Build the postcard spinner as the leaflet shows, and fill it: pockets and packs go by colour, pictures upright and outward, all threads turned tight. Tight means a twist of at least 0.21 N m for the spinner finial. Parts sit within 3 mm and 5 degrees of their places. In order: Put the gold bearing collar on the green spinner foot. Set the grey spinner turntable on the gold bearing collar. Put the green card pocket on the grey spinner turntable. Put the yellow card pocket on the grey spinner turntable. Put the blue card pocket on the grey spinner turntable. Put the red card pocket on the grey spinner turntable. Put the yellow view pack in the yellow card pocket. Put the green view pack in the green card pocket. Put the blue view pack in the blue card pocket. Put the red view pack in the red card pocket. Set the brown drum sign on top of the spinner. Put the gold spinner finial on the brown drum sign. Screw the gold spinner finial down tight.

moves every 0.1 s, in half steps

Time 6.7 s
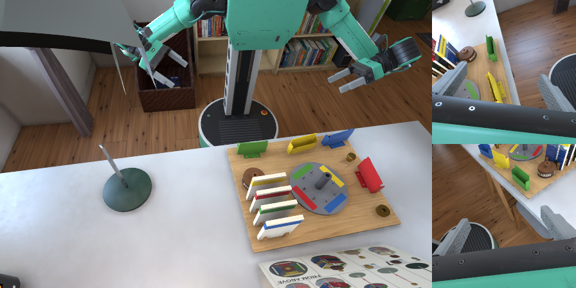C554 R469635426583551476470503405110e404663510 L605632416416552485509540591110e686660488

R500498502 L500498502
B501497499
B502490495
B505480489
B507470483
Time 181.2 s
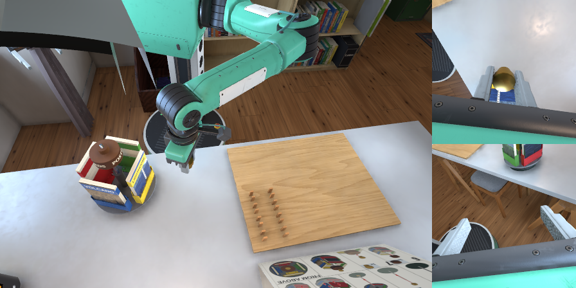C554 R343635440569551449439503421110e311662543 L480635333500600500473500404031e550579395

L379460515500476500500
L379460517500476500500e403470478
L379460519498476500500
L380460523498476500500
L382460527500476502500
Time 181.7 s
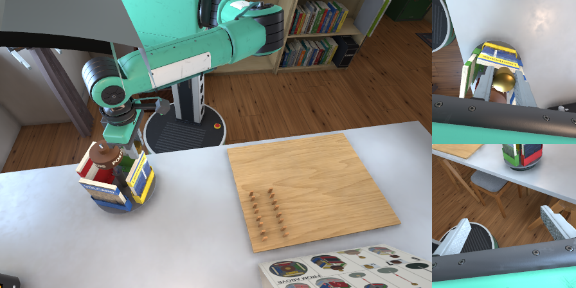C554 R343635440569551449439503421110e311662543 L448625337500600499495499400031e525572389

L387462528500476502500
L399466527498478500500
L424474522498484500500
L455482514500492500500
L483490506500496502500
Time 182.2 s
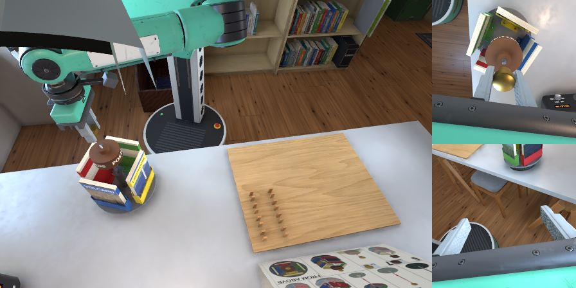C554 R343635441569551449439503421110e311662543 L424618342501600500512499401031e504568390

hold
hold
hold
hold
hold
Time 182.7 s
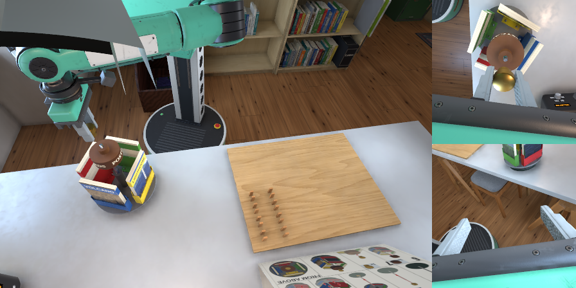C554 R343635440569551449439503421110e311662543 L423618342500600499512499401031e504568390

L504498501
L506500501
hold
hold
hold
L504508501
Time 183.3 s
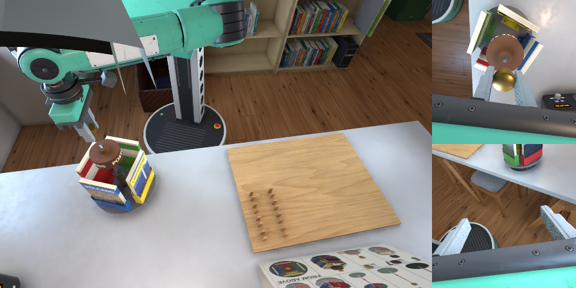C554 R343635440569551449439503421110e311662543 L424618342500600499512499401031e504568389

L508520501
L510528501500500498500
L508528501
L504524501
L504520501
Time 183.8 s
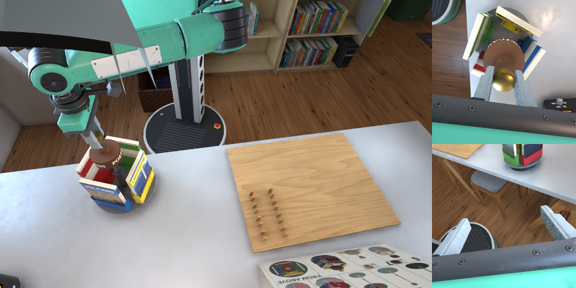C554 R343635440569551449439503421110e311662543 L425625342501600499512499401031e506571388

L504516501
L504512501
L502510502
L502508502
hold
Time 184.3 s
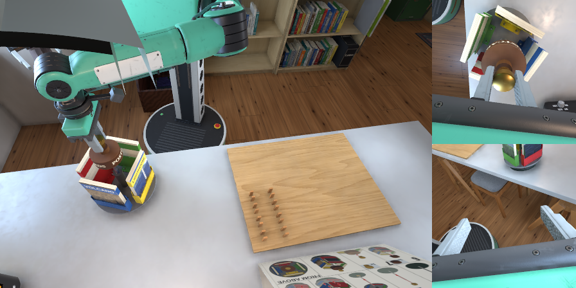C554 R343635440569551449439503421110e311662543 L425629342501600499512499401031e506573388

hold
hold
L502500502
L502504502500504500500
L502504502500522500500
L502500502500546500500
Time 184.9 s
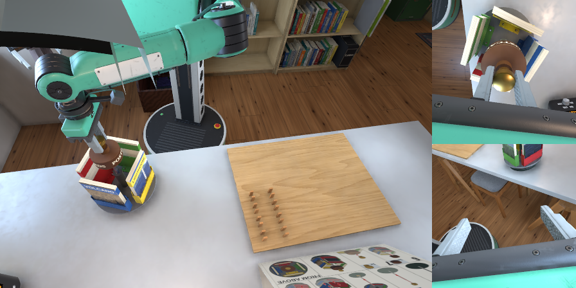C554 R343635441569551449439503421110e311662543 L425629342501600499502499400031e506573388

L502500502502574502500
L502500502502596502500
L502500502502606500500
L502500502502608500500
L502500502504608500500e494512497
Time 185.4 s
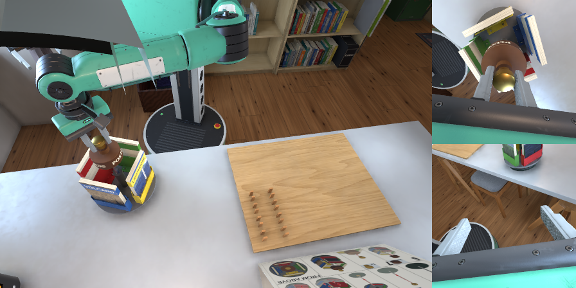C554 R343635440569551449439503421110e311662543 L425630342500600499423499436031e507577386

L502500504504608500500
L502500504502610500500
L502500504502610500500
L502500504502608500500
L502500504502608500500
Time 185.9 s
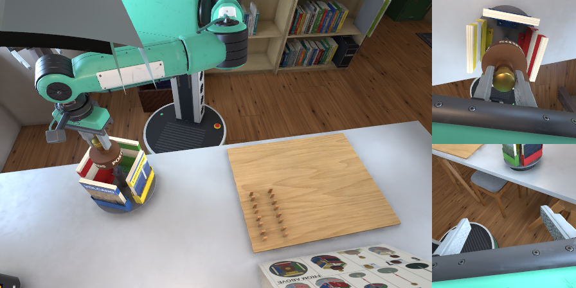C554 R343635440569551449439503421110e311662543 L425630342500600500404500529031e507580385

L502500504502608500500
L502500504502610500500
L504500503502610500500
L504500503502608500500
L504500501502608500500
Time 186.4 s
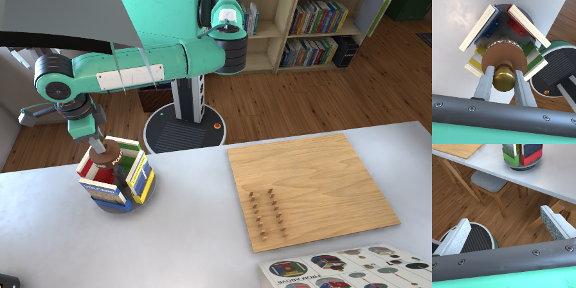C554 R343635440569551449439503421110e311662543 L425630342501600499472501596031e507583385

L504500501502608502500
L504500501504608501500e496506499
L504500501504608500500
L504500501504610500500
L504500501502610500500
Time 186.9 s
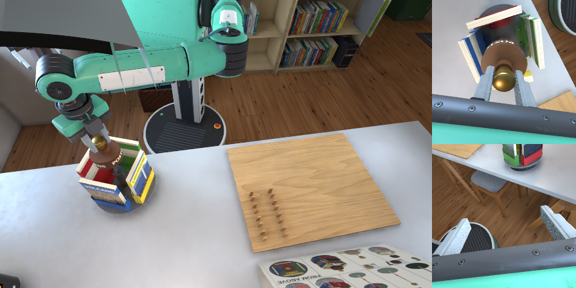C554 R343635441569551449439503421110e311662543 L425630342500600499565501576031e508585384

L504498501502608500500
L504498501502608498500
L504498501502608498500
L504498501502608498500
L502498502502608498500
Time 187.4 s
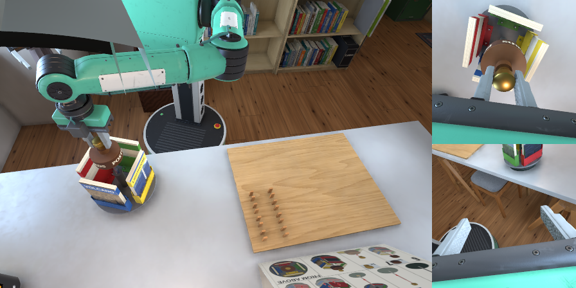C554 R343635440569551449439503421110e311662543 L425630342500600499599500487031e508587384

L502498502502606498500
L502498502502588500500
L502500502500560500510
L502500502500514500508
L502498502500466500500
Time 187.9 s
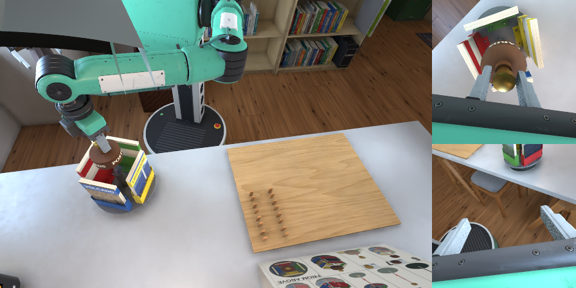C554 R343635440569551449439503421110e311662543 L425630342501600500582499442039e507589384

L502498502498428500500
L502498502498404500500e498492502
L502500502498396500500
L502500502498394500500
L502500502498392500500
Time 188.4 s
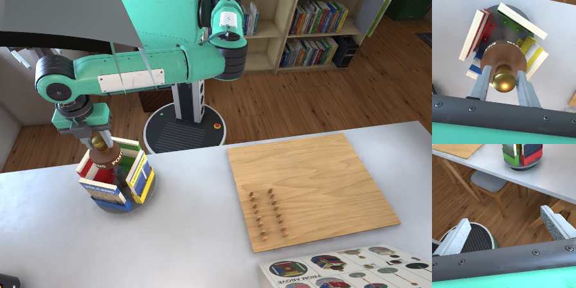C554 R343635440569551449439503421110e311662543 L425630342501600499596499527039e507587384

L504502501498394500500
L504502501498392500500
L502502502498394500500
L502502502498392500500e496490502
L502502502498394500500
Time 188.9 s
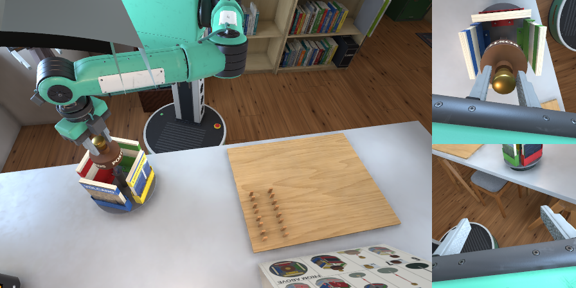C554 R343635440569551449439503421110e311662543 L425631342501600500532500595039e507585384

L502500502498394500500
L502500502498392500500
L502502502498394500500
L502502502498394500500
L502500502498392500500
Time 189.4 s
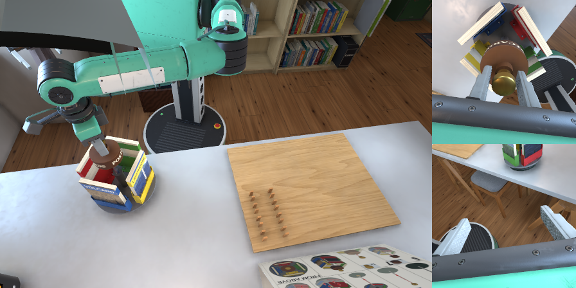C554 R343635440569551449439503421110e311662543 L425632342501600500439501579039e507584385

L502498502498392500500
L504498501498394500500
L504498501498394500500e496486502
L502498502498394500500
L502498502498394500500
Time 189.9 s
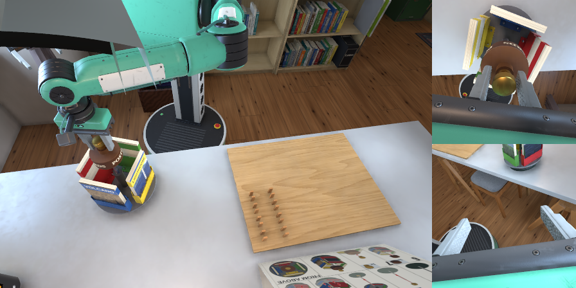C554 R343635441569551449439503421110e311662543 L425632342500600500400500493039e507581385

L502500502498394500500
L502498502498394500500
L502498502498392500500
L502496502498392500500
L502498502500394500500
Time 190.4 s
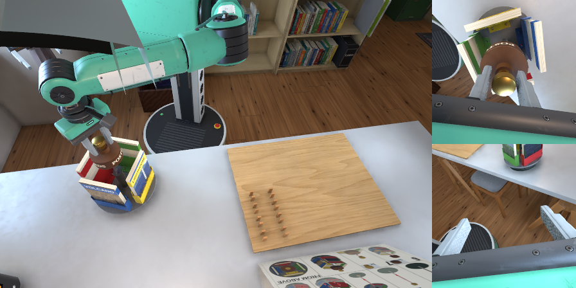C554 R343635440569551449439503421110e311662543 L425632342500600499450500413039e507578386

L502498502500396500500e491484505
L502498502498414500500
L502496502498438500500
L504498503500468500500
L504498501500488500500
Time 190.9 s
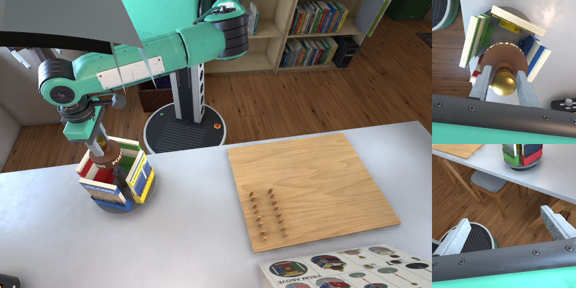C554 R343635441569551449439503421110e311662543 L425632342500600499505499400039e507575387

hold
hold
L502498502500522500487
L502498502502548500500
L502500502502576500500
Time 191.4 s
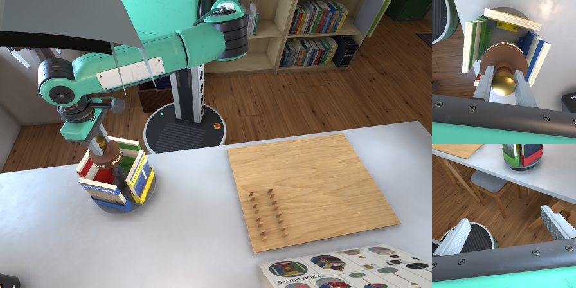C554 R343635441569551449439503421110e311662543 L425632342501600500482500402031e507575387

L502500502502596500500
L502500502502604500500
L502500502502606502493
L502500502502608500504
L502500502502608500500
